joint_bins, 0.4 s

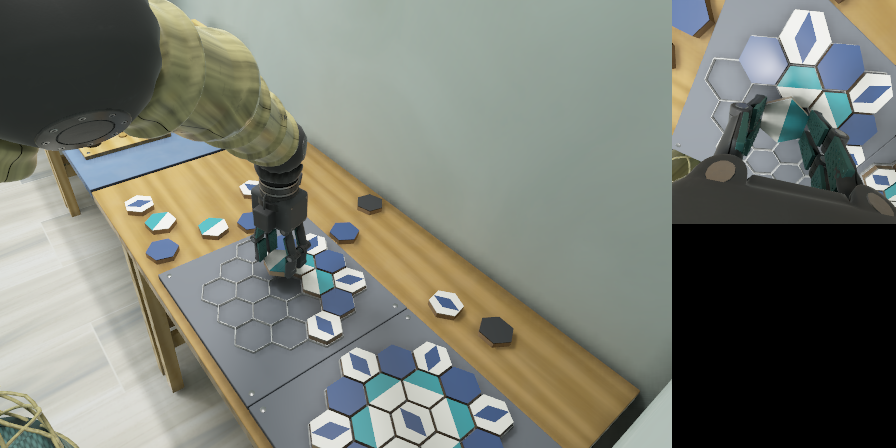R joints 139 38 22 111 -59 -51 26, 693 -304 871, 1 0 -100, 23 -97 0, 55. Torso joints 546. Base. Camera 304 -825 1488, 55 54 -64, 74 -67 6

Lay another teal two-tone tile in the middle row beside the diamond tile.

140 142 104 127 127 131 154 121 128 128 128 128
